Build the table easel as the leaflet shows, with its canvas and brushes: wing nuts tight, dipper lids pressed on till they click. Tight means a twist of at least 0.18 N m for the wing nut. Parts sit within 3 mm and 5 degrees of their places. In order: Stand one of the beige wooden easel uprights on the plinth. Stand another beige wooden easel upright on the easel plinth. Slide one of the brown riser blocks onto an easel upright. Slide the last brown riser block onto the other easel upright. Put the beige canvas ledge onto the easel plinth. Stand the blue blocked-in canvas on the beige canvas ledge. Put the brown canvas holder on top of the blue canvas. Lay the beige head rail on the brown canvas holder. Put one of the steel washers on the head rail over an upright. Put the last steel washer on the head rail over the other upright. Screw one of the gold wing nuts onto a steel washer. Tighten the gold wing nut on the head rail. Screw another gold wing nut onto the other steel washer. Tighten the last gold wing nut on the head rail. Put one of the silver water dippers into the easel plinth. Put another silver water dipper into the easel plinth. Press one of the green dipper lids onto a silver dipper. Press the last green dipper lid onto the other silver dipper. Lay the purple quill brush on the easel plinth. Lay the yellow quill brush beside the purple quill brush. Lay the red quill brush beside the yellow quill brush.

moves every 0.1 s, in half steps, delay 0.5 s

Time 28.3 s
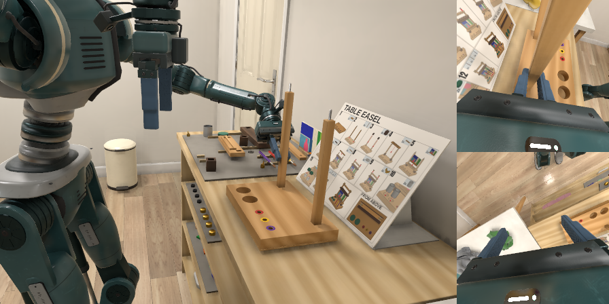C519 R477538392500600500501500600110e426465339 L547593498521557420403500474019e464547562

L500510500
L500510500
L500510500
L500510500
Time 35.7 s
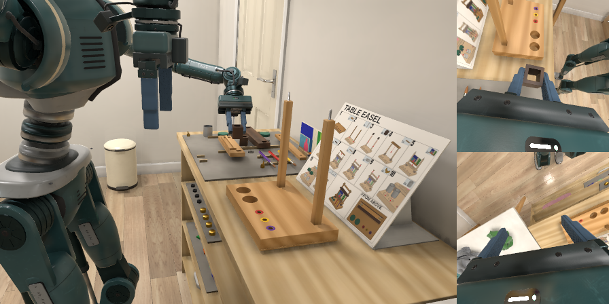C519 R477538392500600500501500600110e426465339 L518576527510569429401499485033e438531586

L545416451
L549422447499496499500
L553428443499494499500
L558434439500494497500
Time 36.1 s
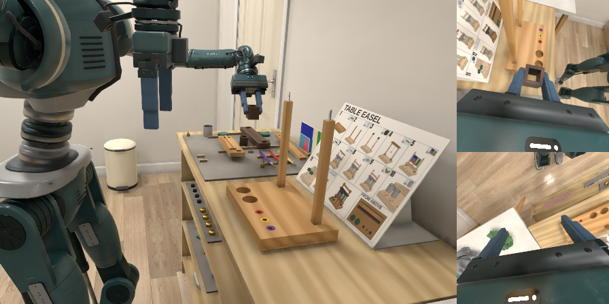C519 R477538392500600500501500600110e426465339 L526559520512570429402499481033e448530582

L554448440
L543468450501496499500
L530490468500494500500
L516510485499496499500
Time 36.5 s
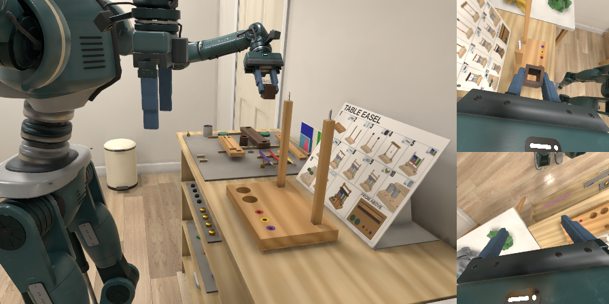C519 R477538392500600500501500600110e426465339 L537542508515569430402499478033e462527574

L506516494
L501510499
hold
hold
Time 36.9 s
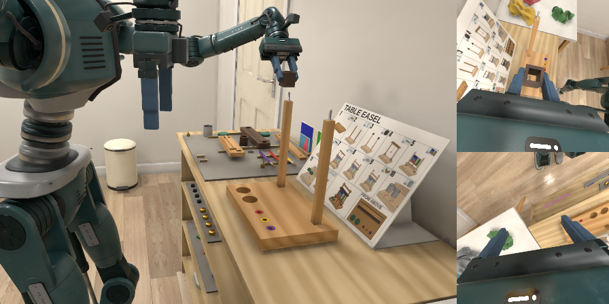C519 R477538392500600500501500600110e426465339 L546535498518570431403499475033e472523565

L499502501
L499506501
L501508501
L501510501
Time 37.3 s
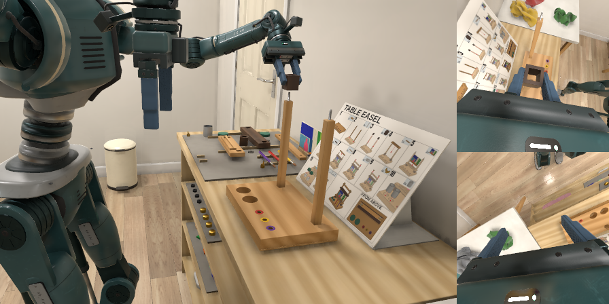C519 R477538392500600500501500600110e426465339 L547537497519569430403500474033e472525565

L499512501
L499512501
L499510501
L500510500
L500510500
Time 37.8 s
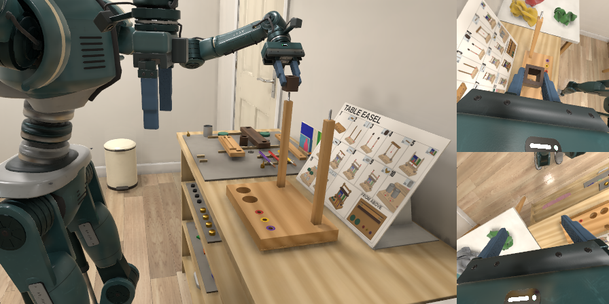C519 R477538392500600500501500600110e426465339 L547538497519569430403500474033e472525565

L500512500
L500512500
L500510500
L500510500
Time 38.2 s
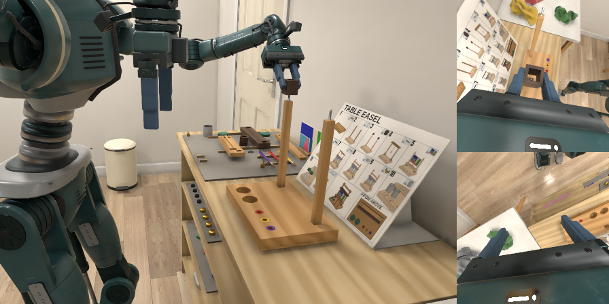C519 R477538392500600500501500600110e426465339 L547541498519569430403500474033e471526565

L500510500
L499512501
L500512503
L500512500
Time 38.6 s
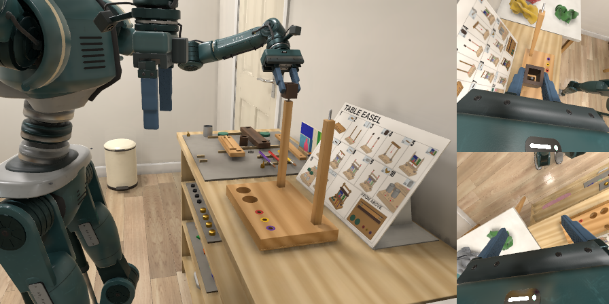C519 R477538392500600500501500600110e426465339 L547543498518569430403500474033e471527565

L500510500
L500510500
hold
L500502500
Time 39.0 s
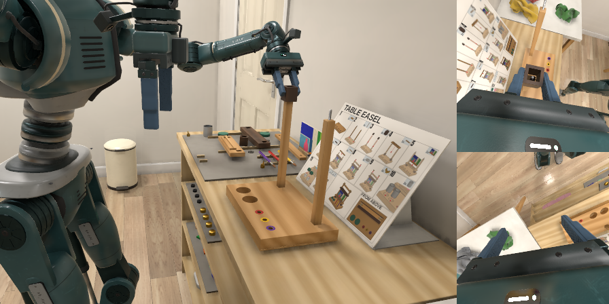C519 R477538392500600500501500600110e426465339 L547546498519569430403500474033e470528565

hold
hold
L500520500
L500542500
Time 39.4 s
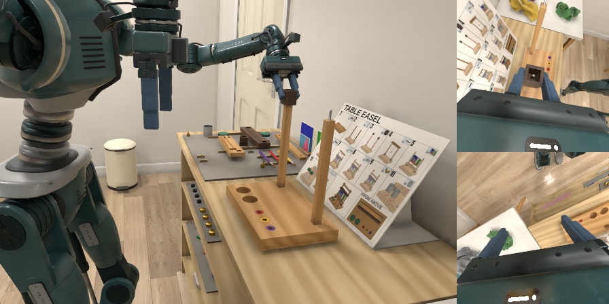C519 R477538392500600500501500600110e426465339 L547548498518569430403500474033e470529565

L500560500
L500566500
L500568500
L500568500
L500568500
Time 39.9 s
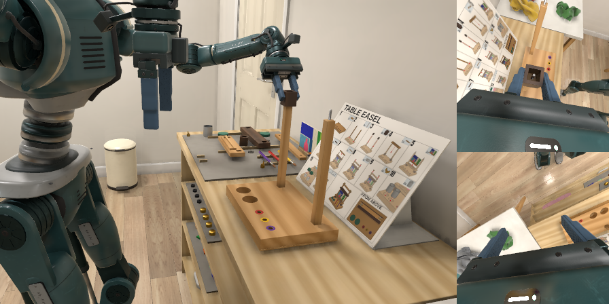C519 R477538392500600500501500600110e426465339 L547551498518569430403500474033e469531565

L500568500500498500500
L500568500
L500570500
L500568500
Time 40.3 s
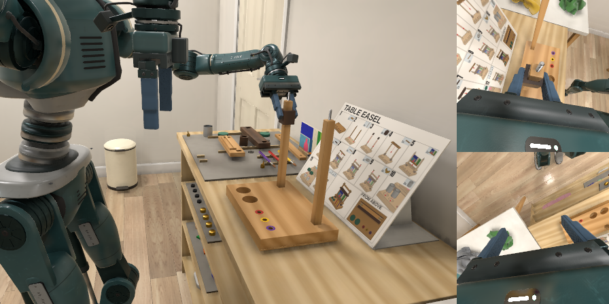C519 R477538392500600500501500600110e426465339 L547565498518569430403500474033e467537565

L500566500
L499568501
L500568500
L500568500
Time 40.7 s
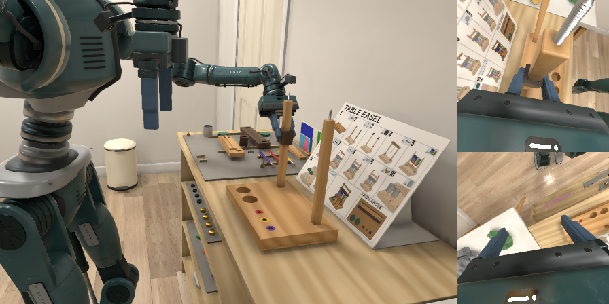C519 R477538392500600500501500600110e426465339 L547579498519569430404500474033e466543563

L499566499
L500554500
L500540500
L500528500
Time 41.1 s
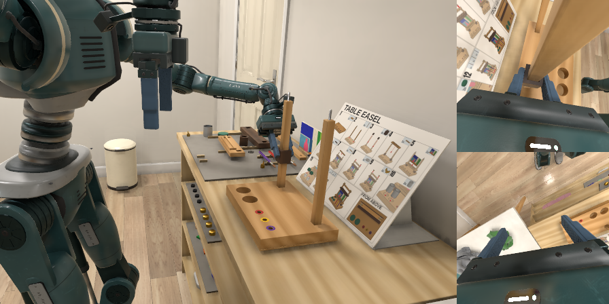C519 R477538392500600500501500600110e426465339 L547594498519569430404500474033e465548559

L500518500
L500508500
hold
hold
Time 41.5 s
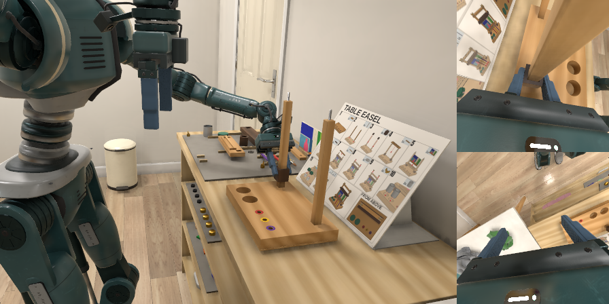C519 R477538392500600500501500600110e426465339 L547607498519569430404500473033e465552555

L499502501500500500517
hold
hold
hold
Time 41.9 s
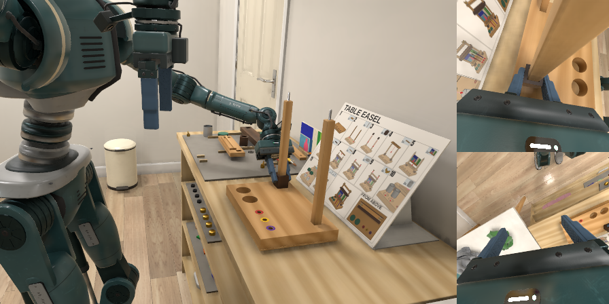C519 R477538392500600500501500600110e426465339 L547610497519569430404500473033e465553554

hold
hold
L498490510
L494472525
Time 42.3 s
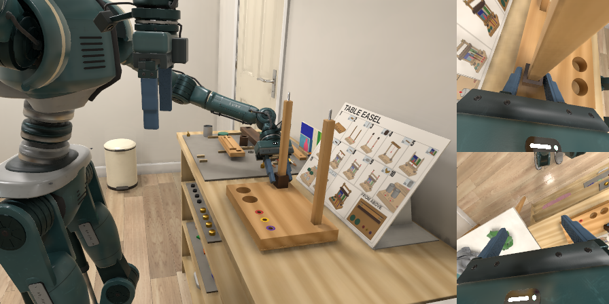C519 R477538392500600500501500600110e426465339 L546611498519569430404500473050e465553554

L491456542
L486448552
L485450559501494504500
L486456566505482509500
L489468578508472509500
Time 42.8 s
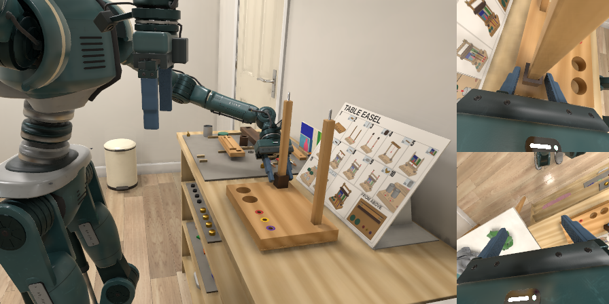C519 R477538392500600500501500600110e426465339 L546608500519569430404500473050e464552556

L490482590508466509500
L491494597505466509500
L492502602506466506500
L491510606506466506500
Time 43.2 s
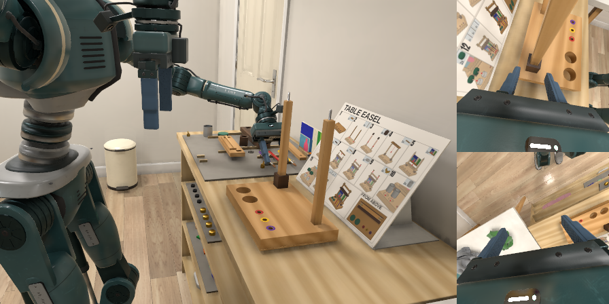C519 R477538392500600500501500600110e426465339 L543597513522571433406498467050e459547567

L491512609504468504500
L494512609503468503500
L494512609504468501500
L491514609503468500500
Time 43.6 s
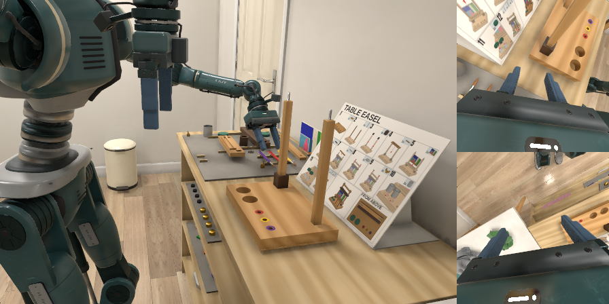C519 R477538392500600500501500600110e426465339 L541596536534576446419495442050e450541577

L489514607503468497500
L489512607503468497500
L485508606501470496500
L479504606500470494500
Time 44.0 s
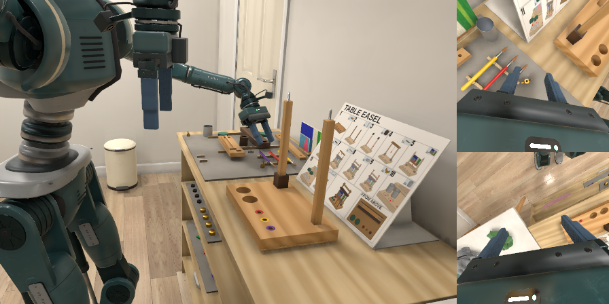C519 R477538392500600500501500600110e426465339 L539598557543578455433495426050e442537582

L474500606502472493500
L470496604502474493500
L467492601500474492500
L467494596500476492500
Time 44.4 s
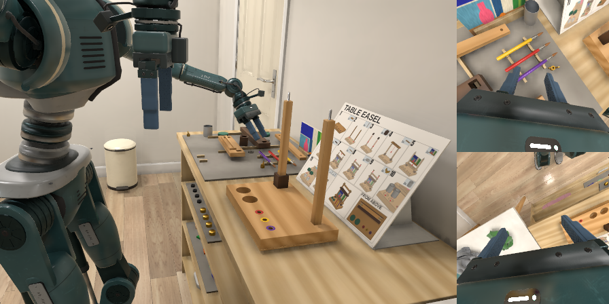C519 R477538392500600500501500600110e426465339 L537600580554578468452497412050e436535585

L469502588499476490500
L477510566499480490500
L488518537500486494500
L496518513
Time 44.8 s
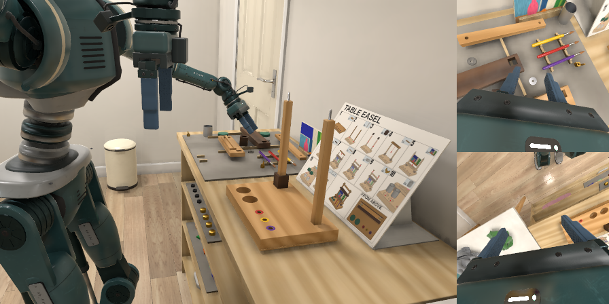C519 R477538392500600500501500600110e426465339 L530600602563575480471499404050e430532588

L500508503500498500500
hold
hold
hold
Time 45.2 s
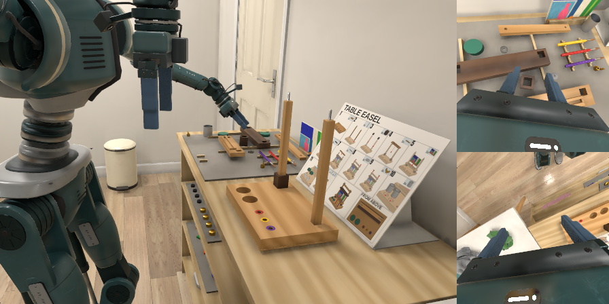C519 R477538392500600500501500600110e426465339 L525602616570571489485500401050e427533589

L499518499500498500500
L500536497
L500550497
L500550500501500501500
L500540500
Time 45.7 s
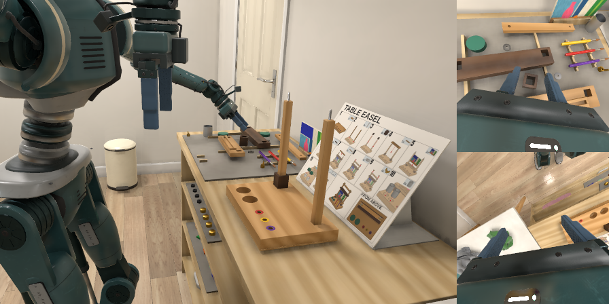C519 R477538392500600500501500600110e426465339 L525603617570570490485500401050e427533588

L500528500
L500514500
hold
hold
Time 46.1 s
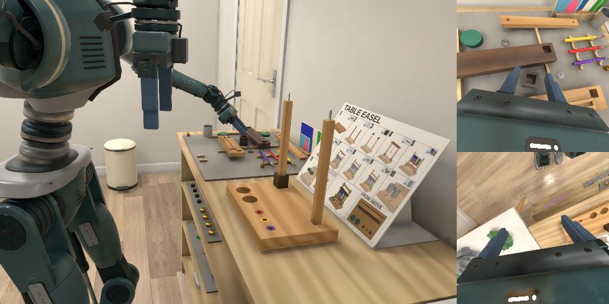C519 R477538392500600500501500600110e426465339 L525612616570571490486500401050e430540585

hold
L500500500500500500460
L500500500500500500460
L500500500500500500460
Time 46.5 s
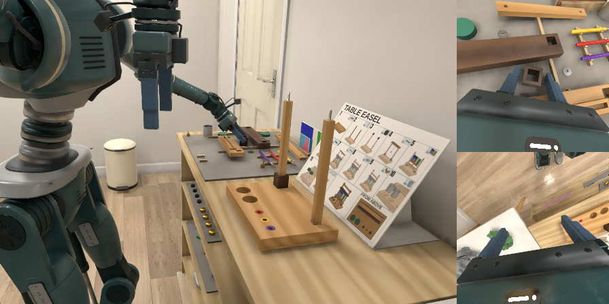C519 R477538392500600500501500600110e426465339 L525615616570571491486500401050e431543584

L500500500500500500463
hold
hold
L500492500
L500478500
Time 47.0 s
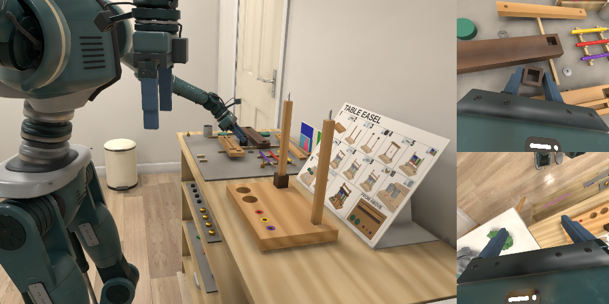C519 R477538392500600500501500600110e426465339 L525615616570571491486500401034e431543584

L506464497497496500500
L519456490493492501500
L543452478490490501500
L569454465489488503500
L586458454490488501500
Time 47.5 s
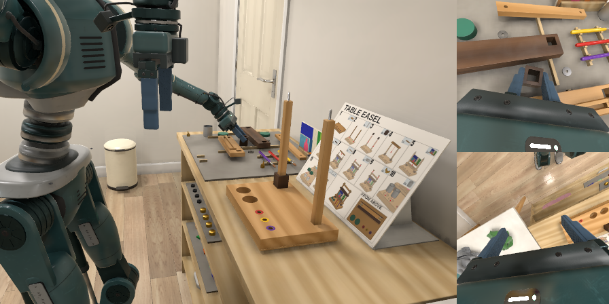C519 R477538392500600500501500600110e426465339 L525614616570571491486500401033e430541585

L594462451492490500500e564494480
L594466451492490500500
L593468450493492501500
L590470444494492500500
